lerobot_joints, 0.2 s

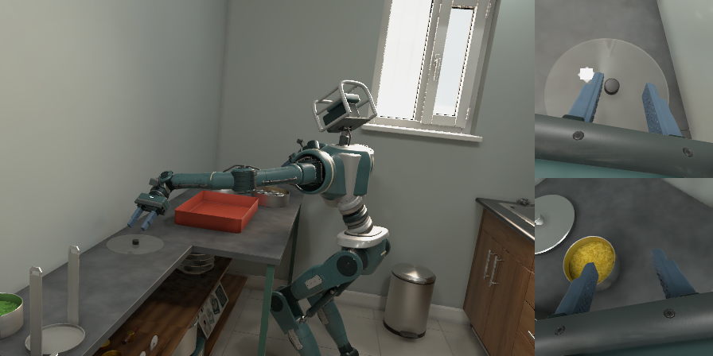R joints 93 79 -87 129 -131 70 65, 493 -336 156, 76 -12 -64, -15 -99 2, 64. L joints 80 75 -90 63 -140 84 97, 401 764 61, -16 77 -62, 98 19 -1, 46. Torso joints 244. Base. Camera -712 1674 545, 54 -82 -20, -82 -57 10
{"right_j1.pos": 93.2, "right_j2.pos": 78.8, "right_j3.pos": -87.1, "right_j4.pos": 129.4, "right_j5.pos": -131.0, "right_j6.pos": 70.3, "right_j7.pos": 65.5, "right_grip.pos": 58, "left_j1.pos": 79.9, "left_j2.pos": 74.6, "left_j3.pos": -90.0, "left_j4.pos": 62.7, "left_j5.pos": -139.9, "left_j6.pos": 83.7, "left_j7.pos": 96.6, "left_grip.pos": 42, "t1.pos": 244.1, "forward.pos": 0.0, "left.pos": 0.0, "turn_left.pos": 0.0}

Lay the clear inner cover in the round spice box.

{"right_j1.pos": 93.2, "right_j2.pos": 78.8, "right_j3.pos": -87.1, "right_j4.pos": 129.3, "right_j5.pos": -131.0, "right_j6.pos": 70.3, "right_j7.pos": 65.5, "right_grip.pos": 58, "left_j1.pos": 78.3, "left_j2.pos": 75.5, "left_j3.pos": -90.4, "left_j4.pos": 63.1, "left_j5.pos": -139.5, "left_j6.pos": 82.1, "left_j7.pos": 97.7, "left_grip.pos": 42, "t1.pos": 244.1, "forward.pos": -0.1, "left.pos": 0.1, "turn_left.pos": 0.0}
